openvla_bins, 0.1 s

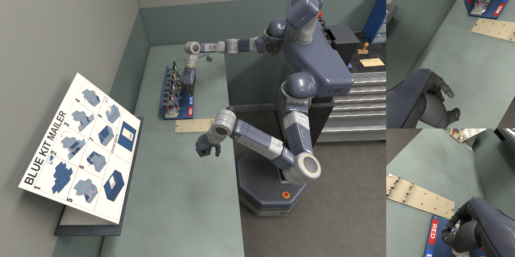R -6 -211 1392, 9 64 76, -30 75 -60, 2, tips 15 35 125, 16 59 125, 6 44 66, -10 41 59, -22 41 54. L 79 101 994, 32 69 65, 84 11 -53, 12, tips 15 -27 124, 15 -65 125, 7 -43 74, -10 -40 66, -22 -39 60. Base. Camera 1074, -9 -63 -77

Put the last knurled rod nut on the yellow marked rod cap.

116 111 135 129 136 138 0 128 128 128 128 128 128 128 128 128 128 128 128 128 128 128 128 128 128 128 128 128 31 128 128 128 128 128 128 128 128 128 128 128 128 128 128 128 128 128 128
